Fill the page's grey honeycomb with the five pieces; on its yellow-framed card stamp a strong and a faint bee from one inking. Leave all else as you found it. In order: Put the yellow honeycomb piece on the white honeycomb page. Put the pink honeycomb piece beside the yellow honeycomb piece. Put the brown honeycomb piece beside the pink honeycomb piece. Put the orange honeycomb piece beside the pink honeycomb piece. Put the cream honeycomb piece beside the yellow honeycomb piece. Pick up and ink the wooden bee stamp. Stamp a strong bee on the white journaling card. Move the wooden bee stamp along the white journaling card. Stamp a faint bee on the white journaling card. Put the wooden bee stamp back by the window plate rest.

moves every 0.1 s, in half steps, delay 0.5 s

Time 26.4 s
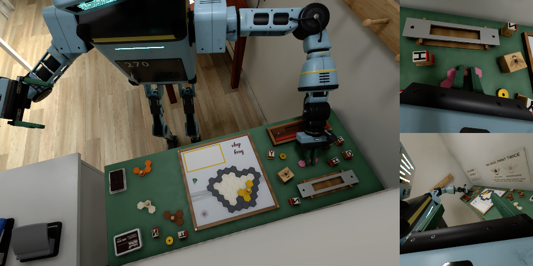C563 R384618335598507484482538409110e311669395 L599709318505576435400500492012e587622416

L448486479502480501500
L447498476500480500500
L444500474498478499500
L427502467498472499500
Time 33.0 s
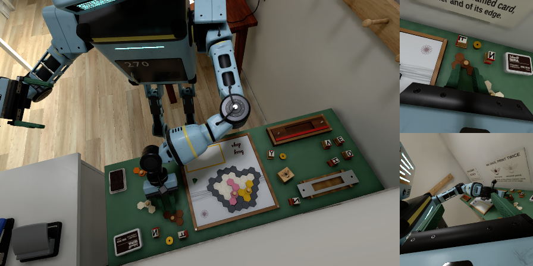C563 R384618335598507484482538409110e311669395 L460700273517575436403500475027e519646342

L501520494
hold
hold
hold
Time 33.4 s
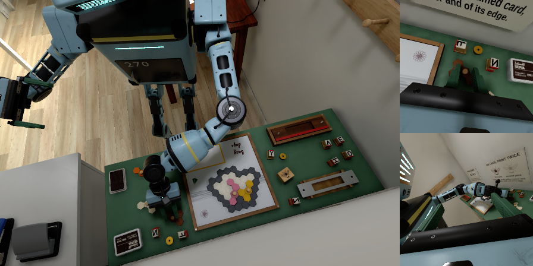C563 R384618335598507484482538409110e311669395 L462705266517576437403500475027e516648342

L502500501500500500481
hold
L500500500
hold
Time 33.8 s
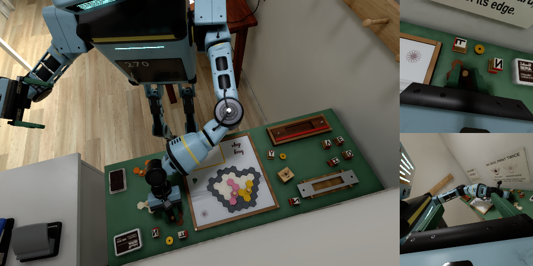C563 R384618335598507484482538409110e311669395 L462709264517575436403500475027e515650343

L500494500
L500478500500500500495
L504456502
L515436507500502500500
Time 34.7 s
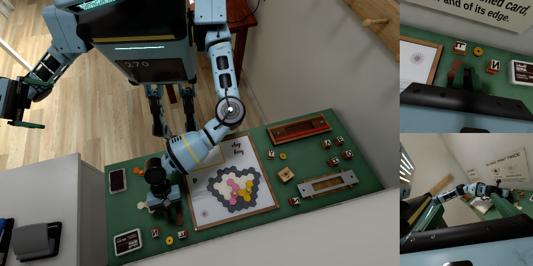C563 R384618335598507484482538409110e311669395 L462704265516575436403500475012e516648342

L601506554502522501500
L596506550502522501500
L590508548500520500500
L576512541500516500500e565486569
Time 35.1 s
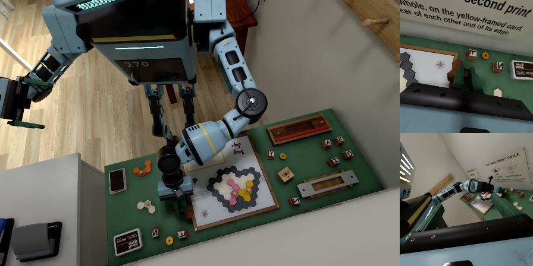C563 R384618335598507484482538409110e311669395 L475695271511575435401500484012e535642346

L551524528500510500500
L527534512500506500500
L511538505
L504532502
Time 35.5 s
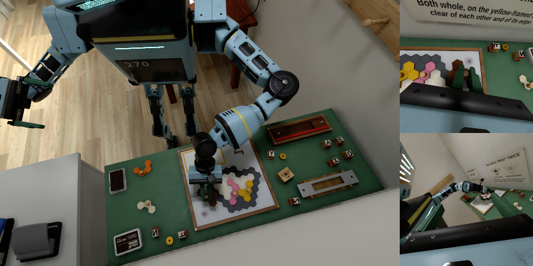C563 R384618335598507484482538409110e311669395 L494695281501575434400500498012e560640362

hold
hold
hold
hold
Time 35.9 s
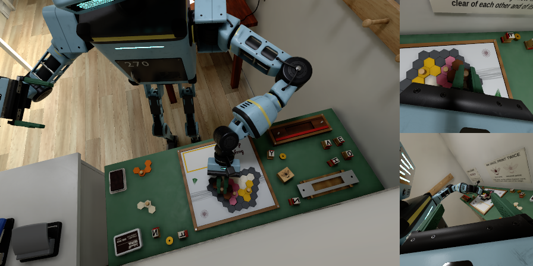C563 R384618335598507484482538409110e311669395 L509700288494575434400500509012e569639373

L498504499
L498508499
L499510502
L500508500
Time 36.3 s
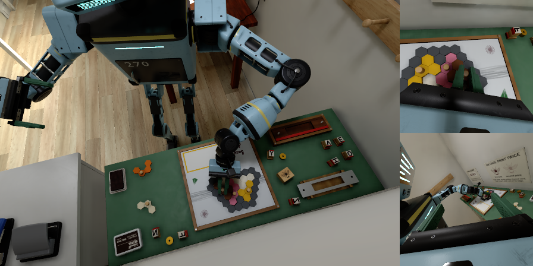C563 R384618335598507484482538409110e311669395 L509704288494575434400500509012e569641373

L500508500
L500510500
hold
hold
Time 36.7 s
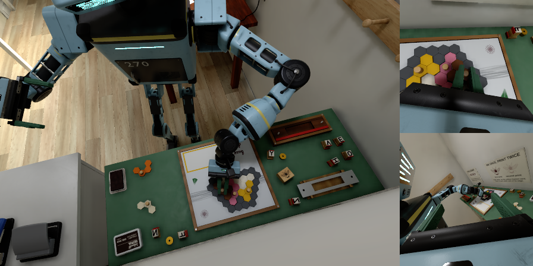C563 R384618335598507484482538409110e311669395 L509705288494575434400500509012e569642373

hold
hold
L500500500
hold
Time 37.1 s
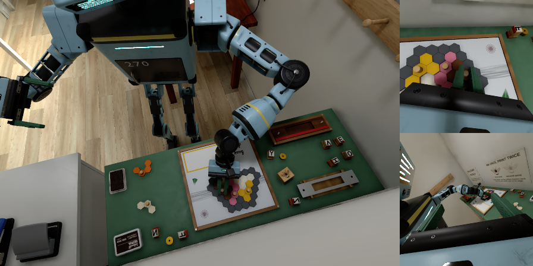C563 R384618335598507484482538409110e311669395 L509706289494575434400500509012e569642373

hold
hold
L500500500500500500510
L500500500500500500507
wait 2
L500494500
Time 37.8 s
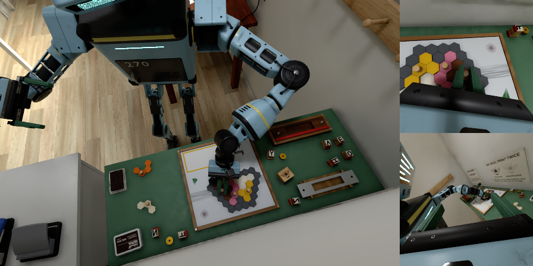C563 R384618335598507484482538409110e311669395 L509706289494575434400500509012e569642373

L500478500
L493458501500504500509
L473440506502518501500
L449438512502534501500
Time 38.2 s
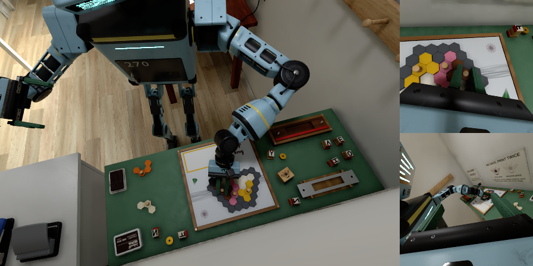C563 R384618335598507484482538409110e311669395 L509706289494575434400500509019e569642373

L428462518500548500500e499476493
L416486521500556500500e490480482
L411494521503558499500
L410494523503560499500
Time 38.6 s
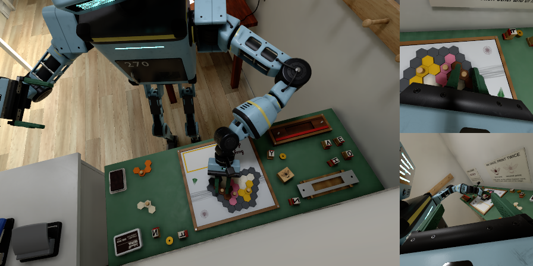C563 R384618335598507484482538409110e311669395 L508700289492575434401500512028e570641373

L410496523500560500500
L411498521500560500500
L413500522502560501500
L412502524502560501500
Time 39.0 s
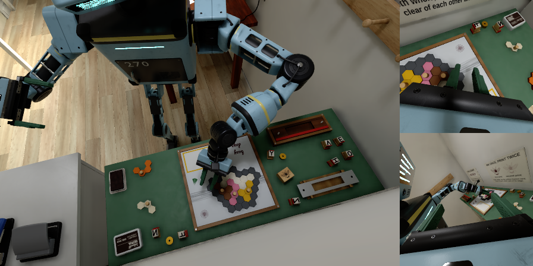C563 R384618335598507484482538409110e311669395 L492693293470576442412500547028e569635371

L410508523500560500500e446508454
L410512523501560498500
L410516523501560498500
L412520524500560500500
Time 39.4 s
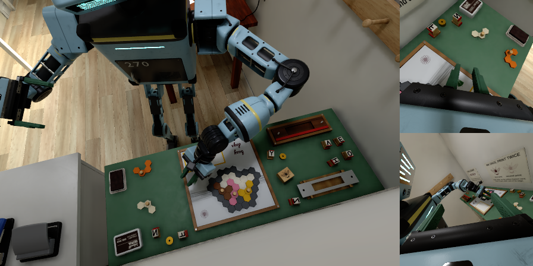C563 R384618335598507484482538409110e311669395 L473692298448576461441500580028e564633364

L416522521498556499500
L426518519498550499500
L445512515500536500500
L467508509500522500500
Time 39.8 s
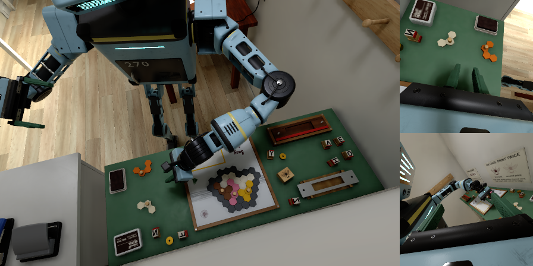C563 R384618335598507484482538409110e311669395 L453694303437577488481500598028e552635354

L487504505500510500500
hold
hold
hold
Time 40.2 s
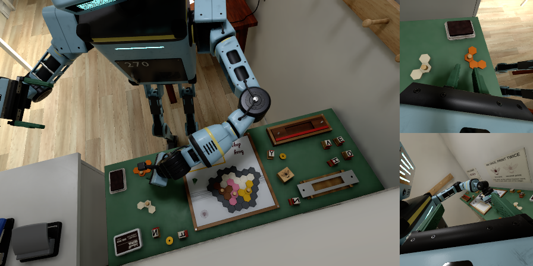C563 R384618335598507484482538409110e311669395 L436698307438577513520500598028e534642346

L490508502
L477514507
L466520511
L462524511
L467528509
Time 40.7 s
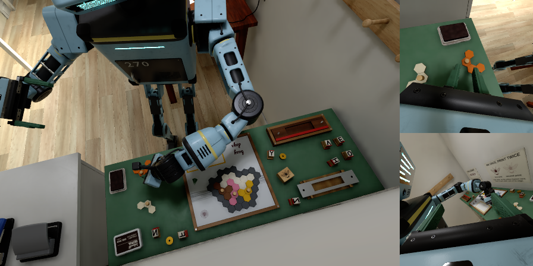C563 R384618335598507484482538409110e311669395 L434699308439577517526500596028e529644344

L477526507
L487524505
L495522502
L497514501
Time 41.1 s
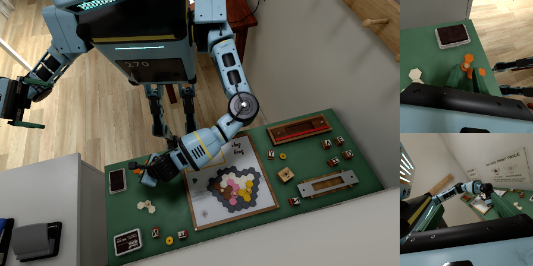C563 R384618335598507484482538409110e311669395 L428702310439577517526500596028e526645344

hold
hold
hold
L500500500498502499480
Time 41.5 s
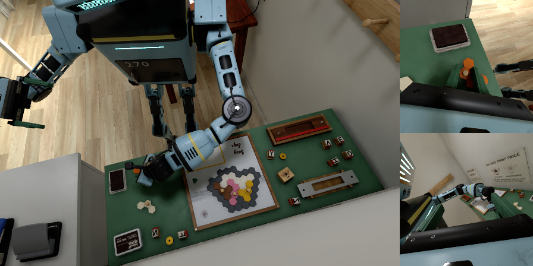C563 R384618335598507484482538409110e311669395 L424708312439577517526499596028e521649343

hold
L500500500500500500500
hold
L500490500
L500472500500500500495
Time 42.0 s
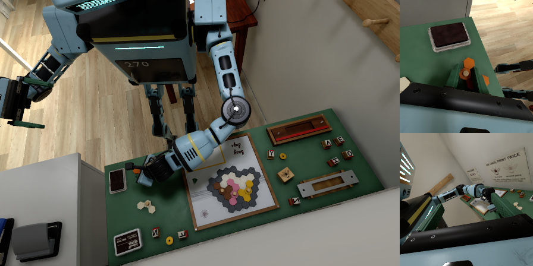C563 R384618335598507484482538409110e311669395 L424709312439577517526500596028e521650344

L507448499500494500500e520464496
L521430498500484500500e540448498
L538438498500470500500
L558468498500454500500
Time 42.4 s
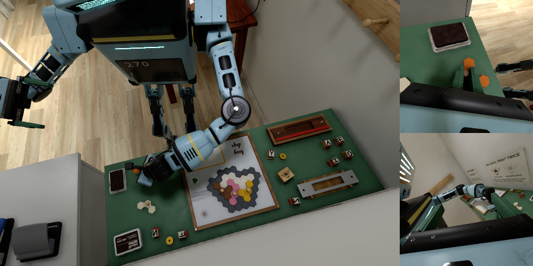C563 R384618335598507484482538409110e311669395 L424709312439577517527500596012e521649343

L568490496502444501500
L570498496502442501500
L570500496500442500500
L570500496500442500500
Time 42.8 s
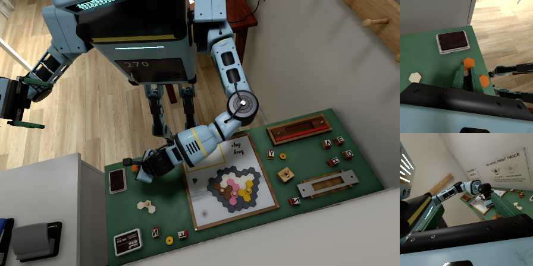C563 R384618335598507484482538409110e311669395 L426697311438578511518501598012e525642343

L570502496502442501500
L571504495503442499500
L571502495500442500500
L571500495498440499500
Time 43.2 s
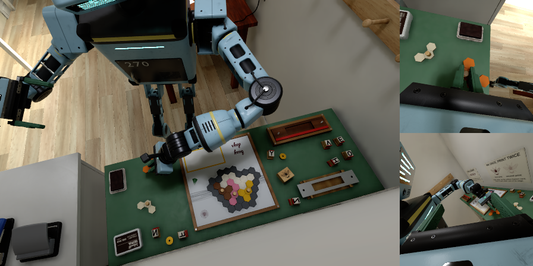C563 R384618335598507484482538409110e311669395 L441695310438577486478500598012e542634348

L571502495500440500500
L571502495500440500500e521516522
L571502495501442498500e515510516
L571502495501442498500e508510510
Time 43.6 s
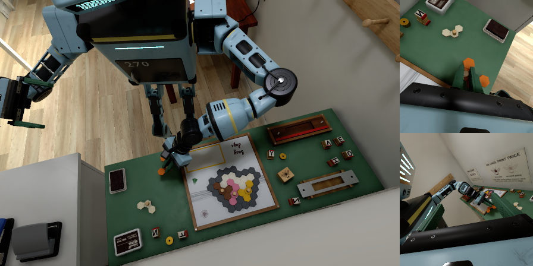C563 R384618335598507484482538409110e311669395 L456695309450578462439500580012e553633355

L571504495501440498500e506512507
L571500495498440499500e502510505
L570502496500442500500e501508503
L571502495501442498500e498506499
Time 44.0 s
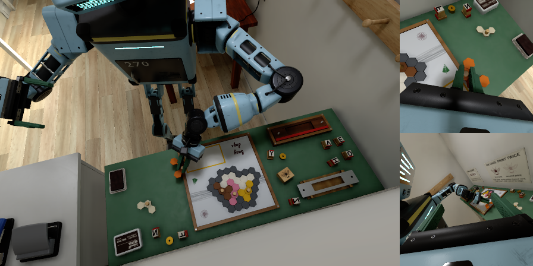C563 R384618335598507484482538409110e311669395 L470695308467577445414500551012e560638362

L571502495501442498500e497504497
L571500495500442500500
L572502495501442498500
L570500496501442498500
